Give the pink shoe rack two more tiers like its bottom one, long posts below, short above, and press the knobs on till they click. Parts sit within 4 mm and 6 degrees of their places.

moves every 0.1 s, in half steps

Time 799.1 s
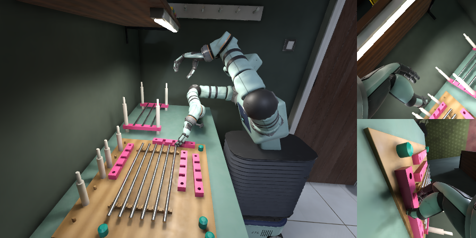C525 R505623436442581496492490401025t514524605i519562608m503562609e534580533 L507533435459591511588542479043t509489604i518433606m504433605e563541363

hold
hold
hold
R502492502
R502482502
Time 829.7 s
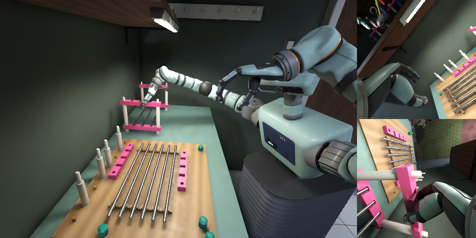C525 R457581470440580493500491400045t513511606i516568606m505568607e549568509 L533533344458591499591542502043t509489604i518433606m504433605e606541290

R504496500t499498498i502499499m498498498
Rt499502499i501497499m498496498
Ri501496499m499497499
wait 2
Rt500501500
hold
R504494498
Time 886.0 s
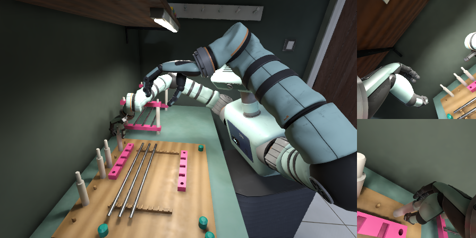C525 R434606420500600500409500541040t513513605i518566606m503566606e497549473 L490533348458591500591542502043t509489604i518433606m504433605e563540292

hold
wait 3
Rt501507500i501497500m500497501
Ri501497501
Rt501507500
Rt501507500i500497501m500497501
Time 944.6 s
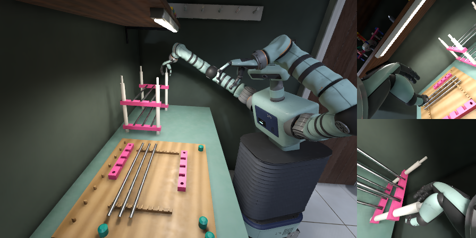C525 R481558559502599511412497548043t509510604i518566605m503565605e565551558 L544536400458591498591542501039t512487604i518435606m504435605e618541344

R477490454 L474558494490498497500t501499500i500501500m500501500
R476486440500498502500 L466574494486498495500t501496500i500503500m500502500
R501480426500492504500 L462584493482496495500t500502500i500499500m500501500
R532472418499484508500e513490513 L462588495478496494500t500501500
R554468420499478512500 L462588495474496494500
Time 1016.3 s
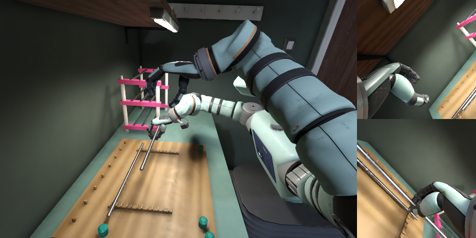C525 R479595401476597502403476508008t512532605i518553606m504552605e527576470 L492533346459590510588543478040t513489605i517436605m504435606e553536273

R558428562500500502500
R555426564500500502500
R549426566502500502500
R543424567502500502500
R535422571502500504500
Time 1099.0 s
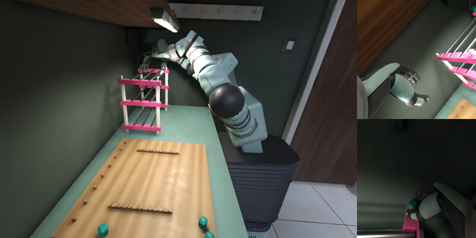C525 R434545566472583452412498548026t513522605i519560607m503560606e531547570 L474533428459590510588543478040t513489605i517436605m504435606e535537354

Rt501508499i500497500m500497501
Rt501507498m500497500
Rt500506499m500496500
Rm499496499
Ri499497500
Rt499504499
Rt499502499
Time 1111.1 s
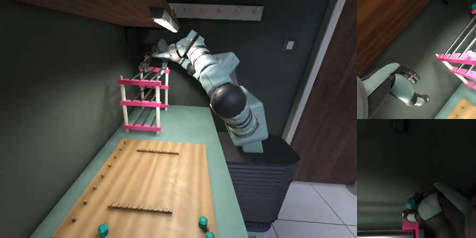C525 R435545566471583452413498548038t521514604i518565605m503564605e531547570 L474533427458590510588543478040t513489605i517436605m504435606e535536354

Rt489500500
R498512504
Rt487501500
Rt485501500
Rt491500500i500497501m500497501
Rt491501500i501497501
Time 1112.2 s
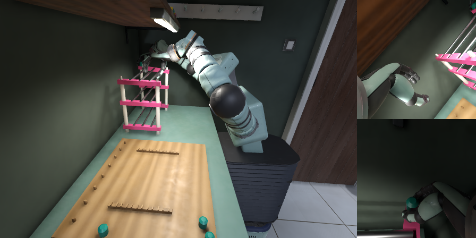C525 R435545566472583452413498548034t521514604i519560607m503560607e531548570 L474533427458590510588543478040t513489605i517436605m504435606e535536354

Rt495500500i500495500
Rt495501500i499495499m499496499
Ri499495499m499495499
Rt496501500i499495499
Ri500496499
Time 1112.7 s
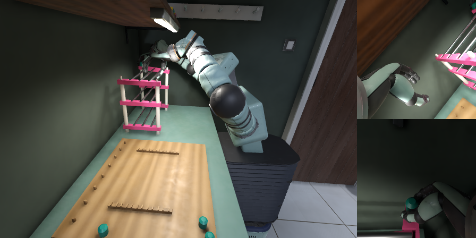C525 R434546566472583452412498548031t522512604i518553606m502557607e531548570 L474533427458590510588543478040t513489605i517436605m504435606e535536354

Rt496502500i500496499m500497499
hold
R500502502
R500500502
R500498500
R502498500
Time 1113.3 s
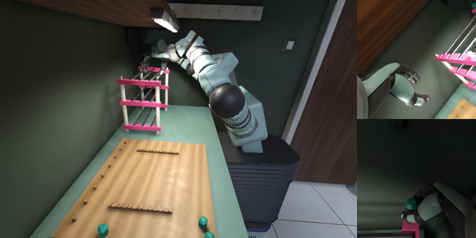C525 R434545566472583452412498548030t521511604i518551606m502556607e531548570 L474533427459590510588543478040t513489605i517436605m504435606e535536354

hold
hold
Rt497502500
Rm500497499
hold
Rm500496499
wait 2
R502504500
R502508500
hold
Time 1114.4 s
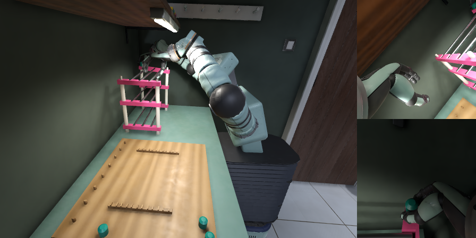C525 R434545566472583452412498548030t521510604i518550606m502555607e531548570 L474533427458590510588543478040t513489605i517436605m504435606e535536354

hold
hold
R500506502t497495500i500503500m500504500
Rt496494500i499503500m500503500
hold
Rt495496500i499503500m500504500
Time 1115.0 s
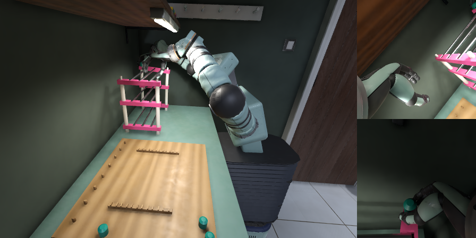C525 R434546566472583452413498548036t523507604i517553606m502558607e531548570 L474534427459590510588543478040t513489605i517436605m504435606e535536354

Rt494497500i500503500m500504500
Rt493497500m500504500
Rt492498500i501503500
Ri501504500 L502498500
Rt493501500
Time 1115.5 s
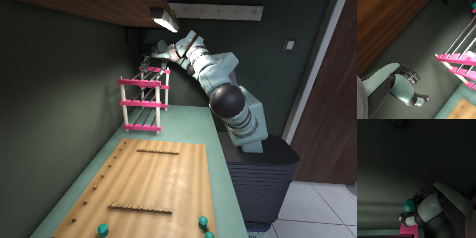C525 R434546566472583452413498549042t522505603i518558605m502563607e531548570 L474534427458590510588543478040t513489605i517436605m504435606e535536354

Rt494502500i500504500
Ri500505500
Ri500505500
hold
Rt492505502i500504500m501504499 L502498502
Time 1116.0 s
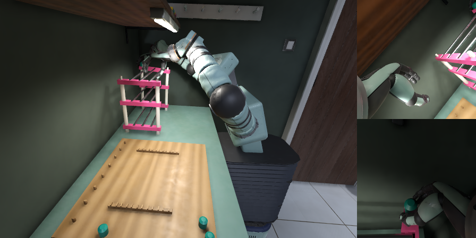C525 R434546566472583452413498549043t522507603i518564606m502563607e531548570 L474534427458590510588543478040t513489605i517436605m504435606e535536354

R500500500t489500502i500509500m501510499 L505502518500502498500
R500494500t488498502 L511508541502504498500
R500492502t487497500 L515508563502506496500
R502490502t488497499 L520502582503510492500e460486547
R502486502t489498499 L523500594505514490500
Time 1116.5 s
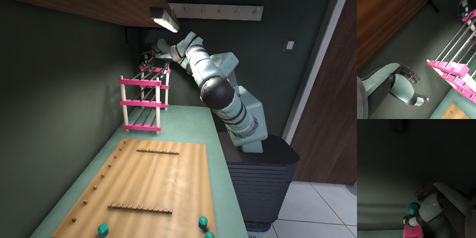C525 R434544566472583452413498549053t512507605i518572606m503572606e531547569 L477535441462592513588540475040t513489605i517436605m504435606e530533362

R502484500 L525500600507516490500
R506484496 L527506602507518488500
R510486495t501499500 L527514600509520487500
R510490495t506500500 L525526598509520487500
R509494493t507501500 L523538594509520487500
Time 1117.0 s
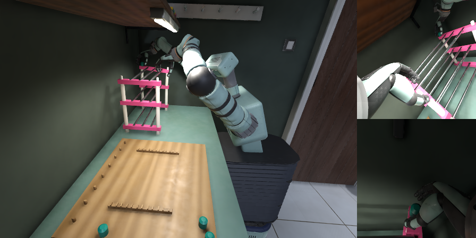C525 R435541566472584453413497548054t509505604i518572606m503572606e531545568 L484540472479594526587530460040t513489605i517436605m504435606e521529379

R506496494 L522550586509522487500
L518560580509522487500
L517568573509522485500
L517574569511522485500
L517578567509522487500
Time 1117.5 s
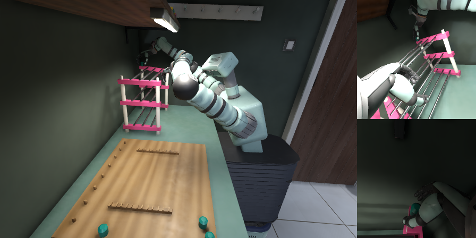C525 R435541566472584453413497548053t512506604i518572606m503572606e531545568 L489559495498593536581522445040t513489605i517436605m504435606e510537392

L515582563509520487500
L514586559509518487500
L514586555507518488500
L514580553507514490500e473560540
Re496496494 L512570549507512492500e479550541
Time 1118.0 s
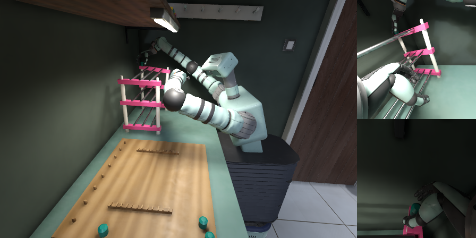C525 R435541566472584453413498548053t512506604i518572606m503572606e531545568 L492581510513591540574518435040t513489605i517436605m504435606e500553403

L513550545504508494500e485546539
L513532539502506496500e491534537
L508516523
hold
L502498498
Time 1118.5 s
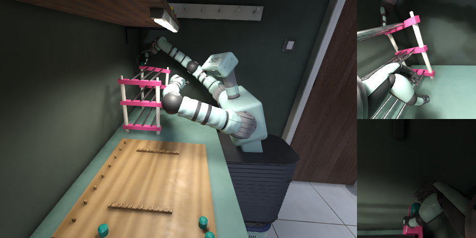C525 R435541566472584453412497548053t512506604i518572606m503572606e532544568 L495589519518589541571517432040t513489605i517436605m504435606e498559411

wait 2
L502496498
hold
L502496496
hold
L502496496
R502496496
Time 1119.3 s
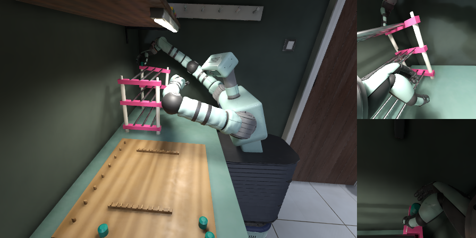C525 R435541566472584453412498548053t512506604i518572606m503572606e532544568 L495589519518589541571517432040t513489605i517436605m504435606e498559410

hold
R504496496
R506496496t500505500i500496499m500495499
R510494501t500506500i500496499
R512494505i500495500m500495499
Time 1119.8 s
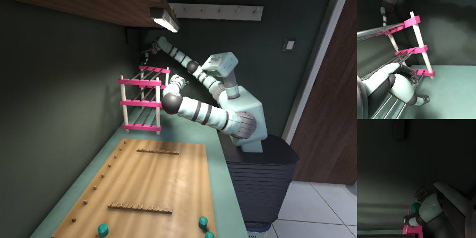C525 R436541566472584453412497548047t512509604i518569605m503569605e532544569 L494589519518589541571517432040t513489605i517436605m504435606e498559410

R512494505i500498500m500499500
R510494503t501506500i500495500m500498500
Rt500499500i499500500m501500500
R506496496t500504500i500497500m500498500
R504496496t500499500i500500501m500499500
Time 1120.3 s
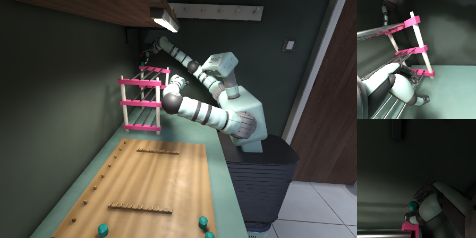C525 R437540567472584453413497548040t513513604i517566605m503567605e533544570 L494589519518589541571517432040t513489605i517436605m504435606e498559410

hold
hold
Rt501503500i500497499m500496500
Rt501508500i501497500m500497501
Ri501497500m500497501
Rt501507500i501497501m500497501
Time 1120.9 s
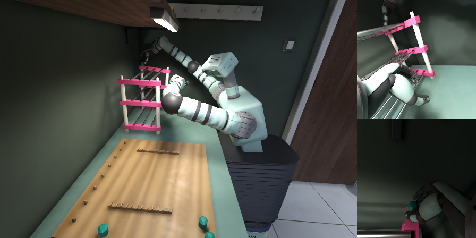C525 R437540567472584453412498548033t513518604i518563605m503563605e533544569 L494589519518589541571517432040t513489605i517436605m504435606e498559410

Rt501507500i500497501m500497501
Ri500497501m500497501
Ri500497500m500496501
Rt500505499i500497500m500496500
Rt500507499i500496500m500496500
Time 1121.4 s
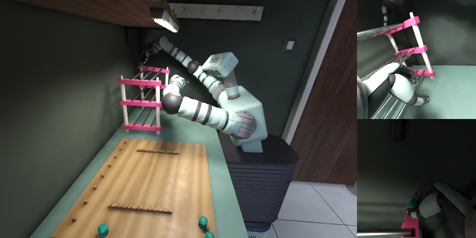C525 R437540567472584453412497548022t514524605i519559607m503559607e533544569 L495589519518589541571517432040t513489605i517436605m504435606e498559410

Rt500510498m499496500
Rt500510498
Rt500511498i499497500
Rt499510498i499496500
Rt499509498
R502496498
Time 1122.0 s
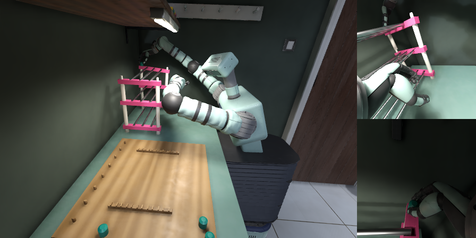C525 R437540567472584453413497548020t513527605i518559608m502560608e533544569 L495589519518589541571517432040t513489605i517436605m504435606e498559410

R502496494
R503496492
R503496490
R503496488
hold
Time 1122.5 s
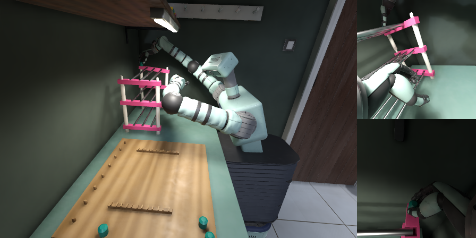C525 R437540566472584453413497548020t513527605i518559608m502560608e533544569 L495589519518589541571517432040t513489605i517436605m504435606e498559410

hold
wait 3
R502496494
R503496492
R505500492
R504502494
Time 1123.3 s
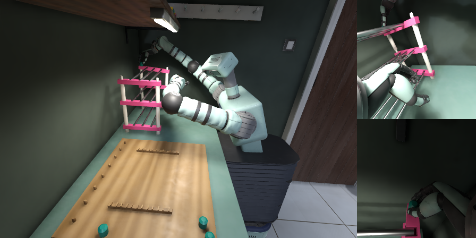C525 R437540565471584453413497548020t512527605i518559608m502560608e533544570 L494589519518589541571517432040t513489605i517436605m504435606e498559410

R502504496
R500508498
R500508498
hold
hold
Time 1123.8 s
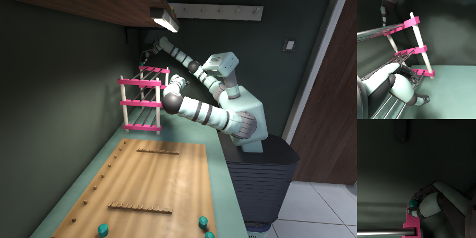C525 R438540565471583453413497548020t513527605i519559608m502560608e534545570 L495589519518589541571517432040t513489605i517436605m504435606e498559410

hold
hold
R500502498
R500498498
R502496496
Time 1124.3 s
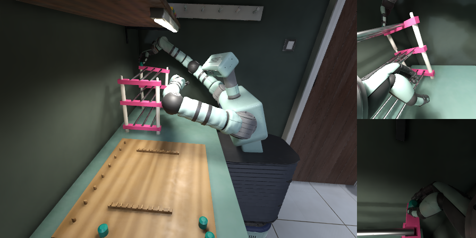C525 R437540565471583453413497548020t513527605i519559608m502560608e533544570 L495589519518589541571517432040t513489605i517436605m504435606e498559410

R504494494
R506494494
R509494493
hold
hold
hold
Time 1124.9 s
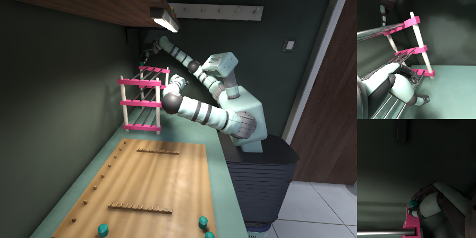C525 R438539564472584453413497548020t512527605i518559608m502560608e534544570 L494589519518589541571517432040t513489605i517436605m504435606e498559410

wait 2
R504496498500500498500
R504496498500500496500
hold
R502498496500500498500
hold
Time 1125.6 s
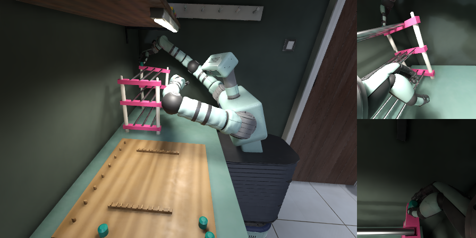C525 R438540565474584453412499548020t512527605i518559608m502560608e533544569 L494589519518589541571517432040t513489605i517436605m504435606e498559410

R504496498
hold
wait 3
R504494496
R508494497
R510496497
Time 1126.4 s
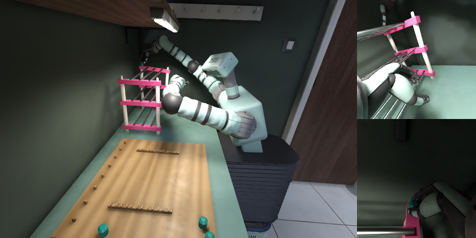C525 R439539565474584453412500548020t512527605i518559608m502560608e533543569 L494589519518589541571517432040t513489605i517436605m504435606e498559410

hold
hold
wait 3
R504496498
R504496500
hold
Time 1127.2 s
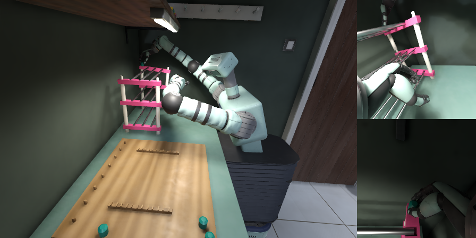C525 R439539565474584453412500548020t512527605i518559608m502560608e533544569 L494589519518589541571517432040t513489605i517436605m504435606e498559410

R504496498
hold
hold
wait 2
R504498498
R504500498
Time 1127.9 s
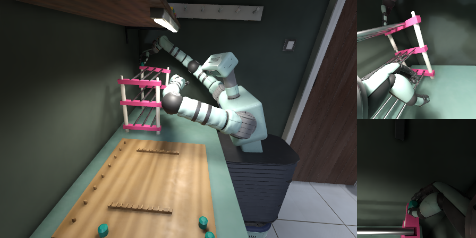C525 R439540566474584453412500548020t512527605i518559608m502560608e534544570 L494589519518589541571517432040t513489605i517436605m504435606e498559410

R504502496
R502502496
R502502496
R502500496
hold
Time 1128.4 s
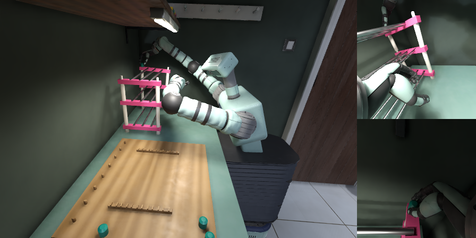C525 R439541565474584453412500548020t512527605i518559608m502560608e534545570 L494589519518589541571517432040t513489605i517436605m504435606e498559410

hold
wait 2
R500500496500500498500
R496504496500500496500
R496506496498500496500
R496506496498500496500
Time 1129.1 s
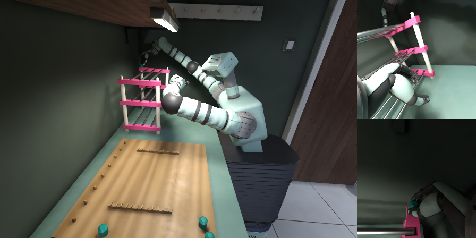C525 R437543565476585452412503548020t512527605i518559608m502560608e532545569 L494589519518589541571517432040t513489605i517436605m504435606e498559410

R496504496
R498502494500500498500
R500502494
hold
hold
Rt499494500i500504500m500503500
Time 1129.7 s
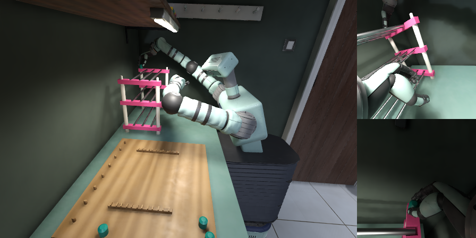C525 R436544565477585452412504548020t512527605i518559608m502560608e530545567 L495589519518589541571517432040t513489605i517436605m504435606e498559410

Rt499491501m500504500
Rt499490501m501504499
R504498498t499490500i500503499
Rt499493500i500501500m500500499
Rt499493499m500499500
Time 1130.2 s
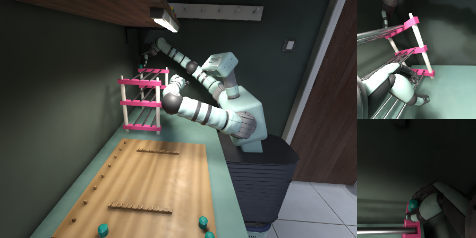C525 R436544565477585452412504548036t511515605i519563607m502564608e530545567 L494589519518589541571517432040t513489605i517436605m504435606e498559410

Rt499494499i500499500
Rt499497499i500501500m500500499
Ri500502499
Ri500501499
Ri499502500m501501500
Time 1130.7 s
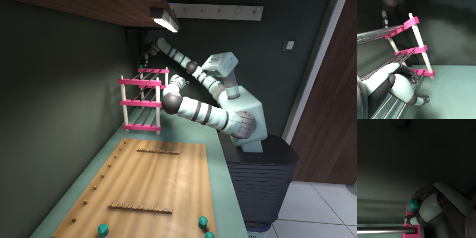C525 R436544565477585452412504548041t510511605i519564607m502564607e530545567 L494589519518589541571517432040t513489605i517436605m504435606e498559410

Ri499501499m501501499
R504496498t503503500i499500499 L500494494
R511492509 L498484478500498502500
R520486524 L495470462500496504500
R534476535 L494448451498492506500
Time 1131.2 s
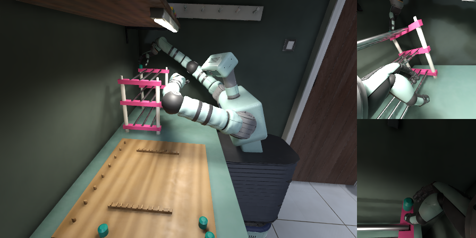C525 R439543569477585452412504548039t512513605i517565606m503565606e531545568 L493585513515590541572518433040t513489605i517436605m504435606e499557406

R548470534502498500500 L492430445495488508500
R566466499500494500500 L492416441495486510500
R579468456500492502500 L492408439493486510500
R579476430500490502500 L491408435493484512500
R572488415500488500500e550502530 L489412433493480514500
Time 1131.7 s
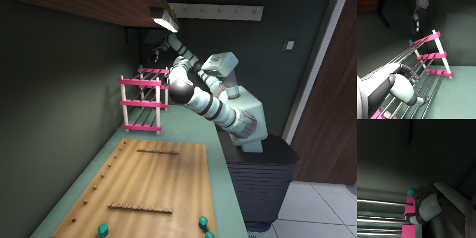C525 R457536562479585451410502543038t512513605i517565606m503565606e545545579 L490562497500593537579522443040t513489605i517436605m504435606e506542394

R563498406500486500500 L487416429491480513500
R559506402498484500500 L485418425491480513500
R553512402498484502500 L486424421491478515500
R551516402498484502500 L486432417491478515500
R549518401498482500500 L485442411493478516500
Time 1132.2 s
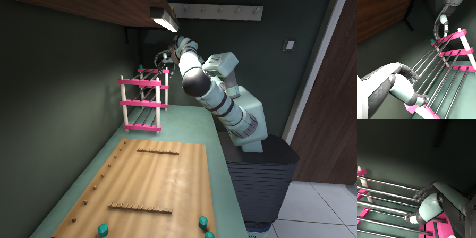C525 R473540536484584449405500530038t512513605i517565606m503565606e554546584 L485542475481594528586530458040t513489605i517436605m504435606e517531382

R546522399500482500500 L483452404493480516500
R544526399500482502500 L479466400491480513500
R542528399498480502500 L480478396491480513500
R541528401498480502500e487492491 L480486396493482514500
R542530399498480502500e483488487 L480492396493482512500
